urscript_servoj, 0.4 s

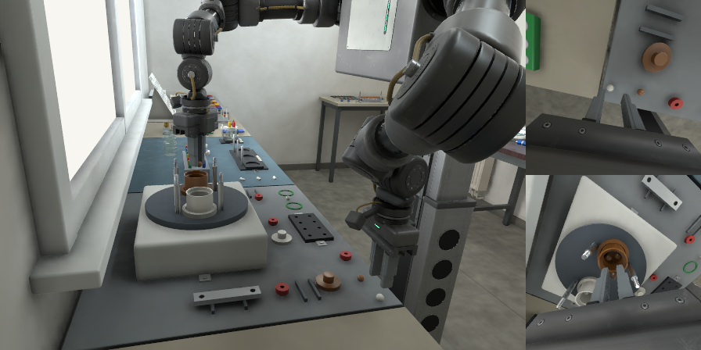R joints 87 4 -109 81 -70 0 31, 524 -48 185, 0 0 -100, -69 -73 0, 13. L joints 58 47 -125 132 -53 -54 -14, 195 299 54, -1 0 -100, 5 -100 0, 29. Torso joints 894. Base. Camera 554 829 454, -21 -92 -33, -98 21 4
servoj([1.5171, 0.0664, -1.9058, 1.4177, -1.2268, -0.0018, 0.5457]) # right
rq_move(224) # right
servoj([1.0084, 0.8203, -2.1852, 2.3001, -0.9251, -0.9374, -0.2455]) # left
rq_move(187) # left
set_torso([0.894])
set_base([0.000, 0.000, 0.0000])

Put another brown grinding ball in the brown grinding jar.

servoj([1.5172, 0.0654, -1.9057, 1.4175, -1.2271, -0.0019, 0.5461]) # right
rq_move(235) # right
servoj([0.9778, 0.8653, -2.1759, 2.2959, -0.8727, -0.9514, -0.3447]) # left
